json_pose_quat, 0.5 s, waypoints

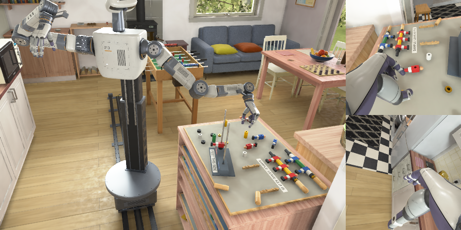R 360 -270 555, 0 0 -100, 100 0 0, 96, tips 15 -12 123, 21 106 124, 4 106 125, -13 107 122, -28 104 102. L 125 798 123, 32 -27 -91, -67 -74 -2, 22, tips 15 -21 124, 15 -73 125, 6 -43 74, -10 -40 66, -22 -39 60. Base. Camera 1520 584 932, -86 -15 -49, -18 98 2
{"right": {"position": [0.360, -0.270, 0.555], "rotation": [0.001, -0.707, -0.707, 0.000], "gripper": 0.096, "thumb": [0.015, -0.012, 0.123], "index": [0.021, 0.106, 0.124], "middle": [0.004, 0.106, 0.125], "ring": [-0.013, 0.107, 0.122], "little": [-0.028, 0.104, 0.102]}, "left": {"position": [0.125, 0.798, 0.123], "rotation": [0.069, 0.910, -0.355, 0.202], "gripper": 0.022, "thumb": [0.015, -0.021, 0.124], "index": [0.015, -0.073, 0.125], "middle": [0.006, -0.043, 0.074], "ring": [-0.010, -0.040, 0.066], "little": [-0.022, -0.039, 0.060]}, "base": [0.000, 0.000, 0.000]}

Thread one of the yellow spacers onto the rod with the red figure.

{"left": {"position": [0.089, 0.819, 0.077], "rotation": [0.048, 0.941, -0.259, 0.215], "gripper": 0.023, "index": [0.015, -0.074, 0.125], "middle": [0.006, -0.043, 0.073], "ring": [-0.010, -0.040, 0.065], "little": [-0.022, -0.039, 0.059]}}
